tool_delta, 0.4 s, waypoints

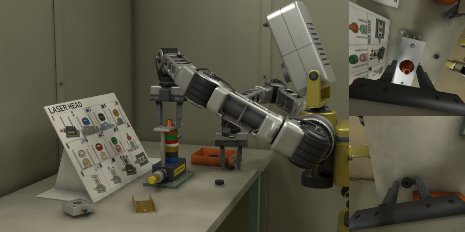R 196 425 1714, 0 100 0, -100 0 8, 43. L -16 256 1583, 0 100 0, 94 0 -34, 52. Base. Camera 441, 0 14 99, 100 0 0

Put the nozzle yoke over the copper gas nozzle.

R500500500 L500500508500500500490 B500500500
